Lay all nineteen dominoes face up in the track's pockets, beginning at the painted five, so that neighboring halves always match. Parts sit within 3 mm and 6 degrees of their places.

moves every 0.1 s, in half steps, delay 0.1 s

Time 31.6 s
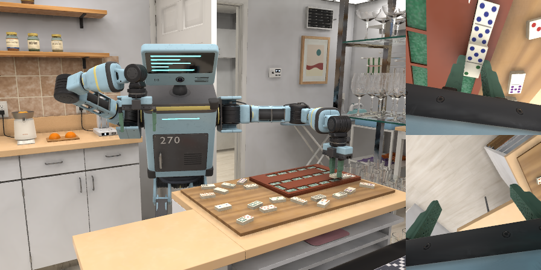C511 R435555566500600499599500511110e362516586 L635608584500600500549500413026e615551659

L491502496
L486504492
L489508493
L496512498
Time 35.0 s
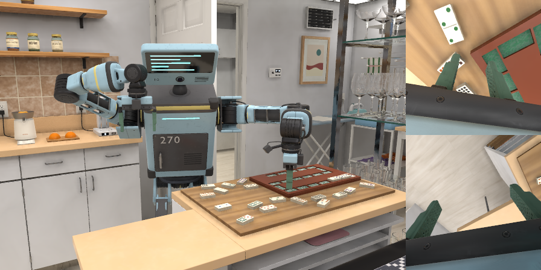C511 R435555566500600499599500511110e362516586 L573606541500600500512500599043e599548612

L453520467498442501500e470504460
L470518480498462501500e482502476
L484512488500478500500e489500488
L494506494
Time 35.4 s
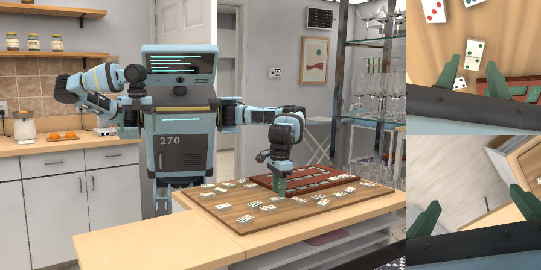C511 R435555566500600499599500511110e362516586 L564610535500600500474500597043e594549605

hold
hold
L500500500
hold
hold
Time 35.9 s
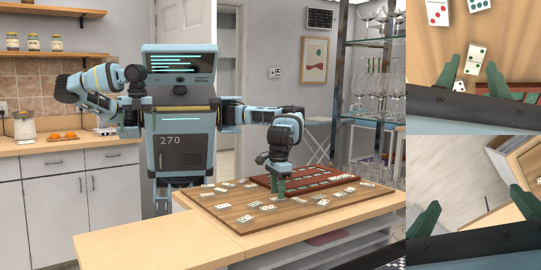C511 R435555566500600499599500511110e362516586 L563611534500600500473500596043e594549605

L506512506
L511522507
L510522506
L504514502
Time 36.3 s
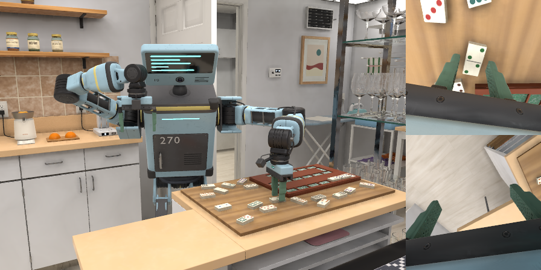C511 R435555566500600499599500511110e362516586 L565614535500600500473500596043e595551606

hold
L500502500
L500500500500500500472
hold
